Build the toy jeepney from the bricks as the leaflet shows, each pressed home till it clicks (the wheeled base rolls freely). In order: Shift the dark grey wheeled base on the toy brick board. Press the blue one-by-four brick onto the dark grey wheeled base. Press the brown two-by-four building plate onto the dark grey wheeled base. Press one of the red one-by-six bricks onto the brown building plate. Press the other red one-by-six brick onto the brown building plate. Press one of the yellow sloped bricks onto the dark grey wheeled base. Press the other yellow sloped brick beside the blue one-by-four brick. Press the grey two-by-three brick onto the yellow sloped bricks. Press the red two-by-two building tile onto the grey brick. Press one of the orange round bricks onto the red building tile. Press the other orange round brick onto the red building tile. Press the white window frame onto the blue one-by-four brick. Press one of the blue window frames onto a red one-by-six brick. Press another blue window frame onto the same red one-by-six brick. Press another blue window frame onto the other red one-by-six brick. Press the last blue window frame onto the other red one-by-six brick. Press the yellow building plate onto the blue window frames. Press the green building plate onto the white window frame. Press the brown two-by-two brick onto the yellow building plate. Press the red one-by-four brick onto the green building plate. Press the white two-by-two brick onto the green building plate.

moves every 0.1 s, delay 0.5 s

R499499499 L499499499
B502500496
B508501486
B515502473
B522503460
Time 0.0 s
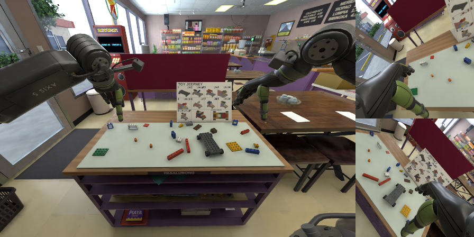C531 R565547349500600500463499593096t515488623i521606624m504606625r487607622l472604602e623531279 L447552355500600500537500407096t515512623i521394624m504394625r487393622l472396602e408531277 E479532

B529504449
B534504440
B538504434
R500499500 B541504429
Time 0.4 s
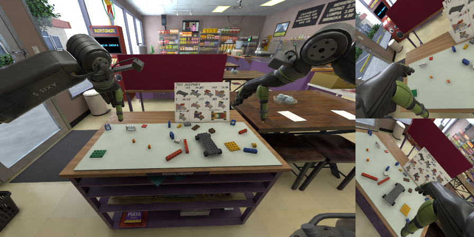C531 R565547349500600501463499593096t515488623i521606624m504606625r487607622l472604602e623531280 L446552355500600501537501407096t515512623i521394624m504394625r487393622l472396602e407531276 E479532

B542504426
L500499499 B541503426
B539503430
B536504436
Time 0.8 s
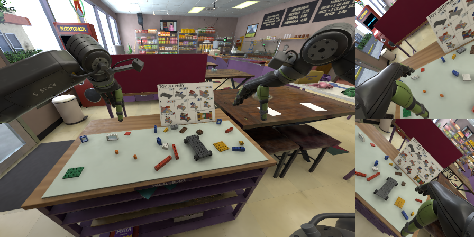C531 R565547349500600500463499593096t515488623i521606624m504606625r487607622l472604602e623532279 L447552355500600500537500407096t515512623i521394624m504394625r487393622l472396602e408531278 E479532

B532504443
B526503452
B520502464
B513502477
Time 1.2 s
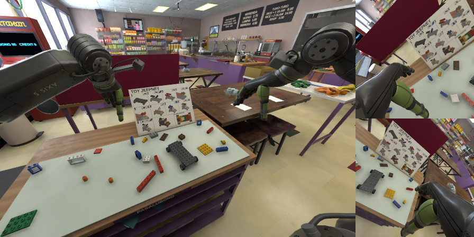C532 R565547349500600500463500593096t515488623i521606624m504606625r487607622l472604602e624532278 L447552355500600500537500407096t515512623i521394624m504394625r487393622l472396602e408530277 E479532

B505501490
hold
hold
hold
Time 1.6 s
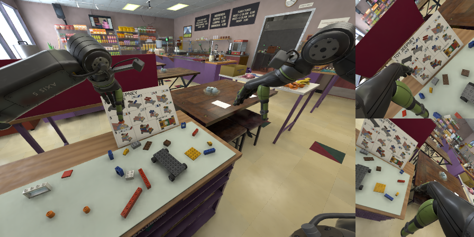C532 R565547349500600500463500593096t515488623i521606624m504606625r487607622l472604602e624532279 L447552354500600500537500407096t515512623i521394624m504394625r487393622l472396602e408530274 E479532

hold
hold
hold
hold
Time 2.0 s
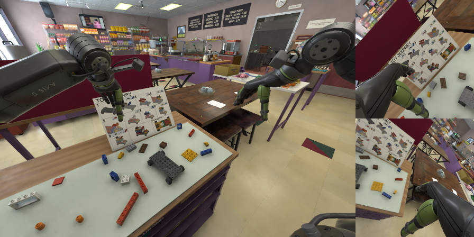C531 R565547349500600501463499593096t515488623i521606624m504606625r487607622l472604602e623532279 L447552354500600501537501407096t515512623i521394624m504394625r487393622l472396602e407530277 E479532

hold
E507507
E528527
E556553
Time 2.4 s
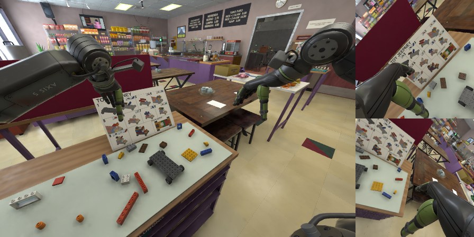C532 R565547349500600500463500593096t515488623i521606624m504606625r487607622l472604602e623531278 L447552355500600500537500407096t515512623i521394624m504394625r487393622l472396602e408531277 E479532

E575572
E574571
E552550
hold
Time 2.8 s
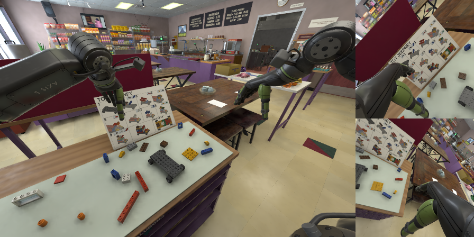C533 R569546347500600500466500594096t515488623i521606624m504606625r487607622l472604602e625531275 L451552357500600500534500406096t515512623i521394624m504394625r487393622l472396602e409530281 E481534

hold
hold
hold
hold
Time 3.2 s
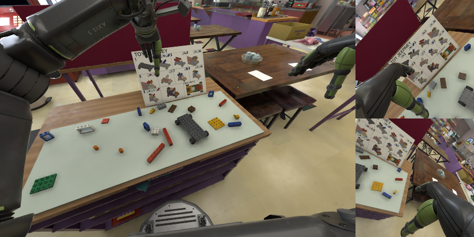C548 R597542328500600500493500600096t515488623i521606624m504606625r487607622l472604602e632526243 L487547369500600500507500400096t515512623i521394624m504394625r487393622l472396602e426525307 E496549

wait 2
R499499499
R500500499
R502502499
R503503498500501500500e501504497
R505505498500502501500e501504495
R505506498e502507495
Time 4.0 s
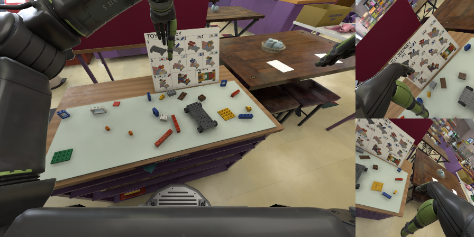C552 R603541322500600500499500600096t515488623i521606624m504606625r487607622l472604602e632526236 L495546370500600500501500400096t515512623i521394624m504394625r487393622l472396602e431525312 E500552

R506508498500501501500e502508495
R507510498500501501500e502509494
R506512498500501501500e503512495
R505514499500501501500
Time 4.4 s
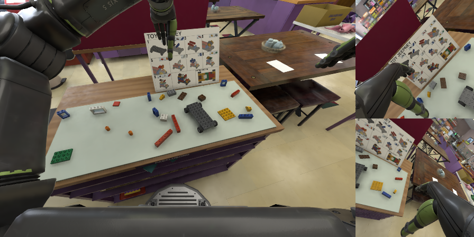C552 R604542322500600500500500600096t515488623i521606624m504606625r487607622l472604602e633527235 L495546370500600500501500400096t515512623i521394624m504394625r487393622l472396602e430524312 E500552

R505515500500501501500
R504516500500500502500e503514496
R503517500e503516499
R500518501500499501500e503516500
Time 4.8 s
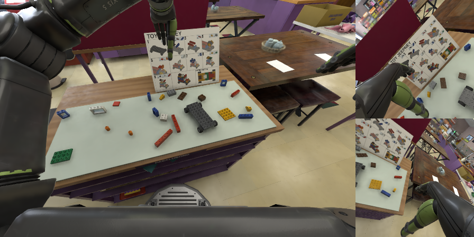C552 R608547322497600501502499600096t515488623i521606624m504606625r487607622l472604602e634531233 L495546370500600500501500400096t515512623i521394624m504394625r487393622l472396602e431525312 E500552

R498518502500499501500e502514502
R496518504500498501500e502513503
R494519504500497501500e502514505
R492518505500496501500e502513505
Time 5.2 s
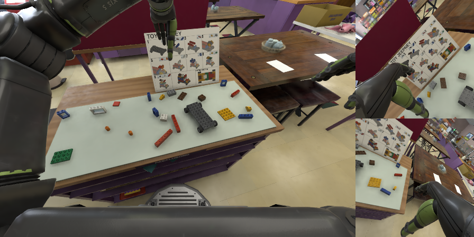C552 R610554322495600501503500600096t515488623i521606624m504606625r487607622l472604602e634536231 L495546370500600500501500400096t515512623i521394624m504394625r487393622l472396602e430525312 E500552

R490517505500496501500e502512507
R488517505500496500500e502511507
R487515506501495499500e502510508
R487515506500495499500e501509508 Le500500500
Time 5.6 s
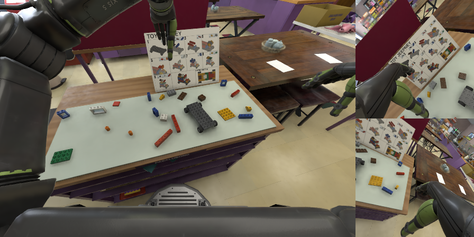C552 R610563323492600500500500600096t515488623i521606624m504606625r487607622l472604602e636544233 L495546370500600500501500400096t515512623i521394624m504394625r487393622l472396602e430525312 E500552

R487513505500495499500e502506509
R486511505500494498500e501504508
R486511504500495498500e500505508 Le502501501
R487509504501495498500e500503507
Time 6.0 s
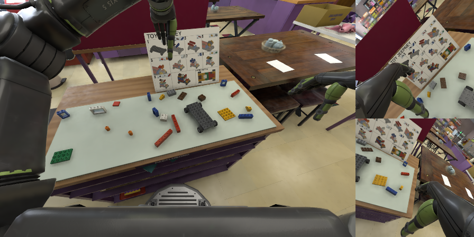C552 R605572326491600500494500600096t515488623i521606624m504606625r487607622l472604602e636549236 L495546370500600500501500400096t515512623i521394624m504394625r487393622l472396602e430525312 E500552

R489506504501495498500e500501506
R490508502500496498500e500501506
R490506502500496498500e500500505
R491504502500496498500e500499505
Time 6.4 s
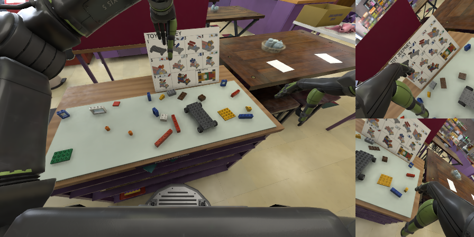C552 R600578329494600499485500599096t515488623i521606624m504606625r487607622l472604602e637551240 L495546370500600500501500400096t515512623i521394624m504394625r487393622l472396602e431524312 E500552

R493503501500497498500e500499504
R494503500501498498500e500500502
R495502500501498498500
R497501500
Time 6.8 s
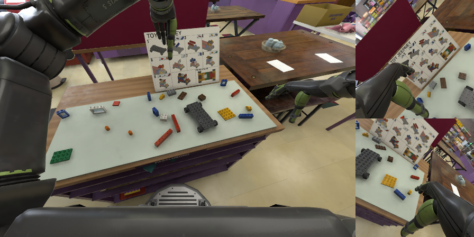C552 R596581330496600500479500598096t515488623i521606624m504606625r487607622l472604602e637551242 L495546370500600500501500400096t515512623i521394624m504394625r487393622l472396602e431525312 E500552

R498500500
hold
hold
hold
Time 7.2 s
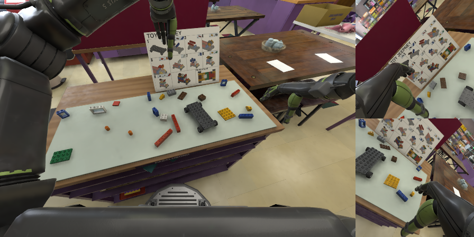C552 R593583331499600500474500597096t515488623i521606624m504606625r487607622l472604602e637550244 L495546370500600500501500400096t515512623i521394624m504394625r487393622l472396602e431525312 E500552

hold
R498498499
R497498498
hold
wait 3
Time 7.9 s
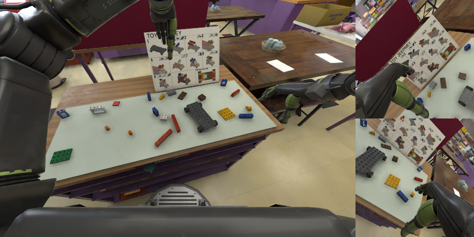C552 R592584331500600500474500596096t515488623i521606624m504606625r487607622l472604602e636550245 L495546370500600500501500400096t515512623i521394624m504394625r487393622l472396602e431525312 E500552

L501500498499500499500
L504502497498500496500
L507504495497501494500e498502500
L511506493495501491500e498501500
R499498499 L515507492493501488500e497503500
L518509489492500486500e497505501
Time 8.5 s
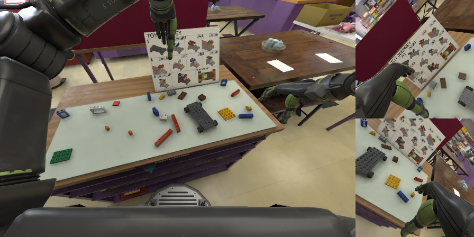C552 R592583331500600500474500596096t515488623i521606624m504606625r487607622l472604602e636550245 L495546370500600500501500400096t515512623i521394624m504394625r487393622l472396602e431525312 E500552

L521509487490500484500e497505501
L524507484487499481500e496507501
L526504482484498478500e497508502
L527501480482497477500e497508502
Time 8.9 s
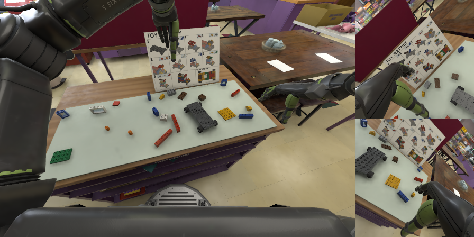C552 R592583331500600500474500596096t515488623i521606624m504606625r487607622l472604602e636550245 L500548368511599494500494400096t515512623i521394624m504394625r487393622l472396602e430526313 E500552

L528497479480496475500e494510501
L528492478477494473500e493511501
L526487480473492472500e493512501
L524481483470490472500e494511501
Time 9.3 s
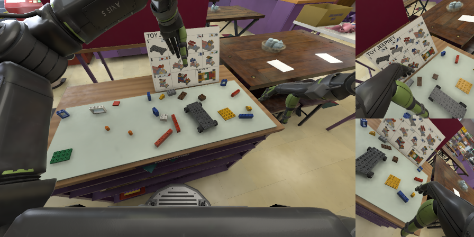C552 R592583331500600500474500596096t515488623i521606624m504606625r487607622l472604602e636550245 L510552363533592480497480402096t515512623i521394624m504394625r487393622l472396602e429528313 E500552

L521476487467489472500e495510501
L516473493464488472500e493512500
L511471500460486472500e494513501
L505470508457485473500e493512500
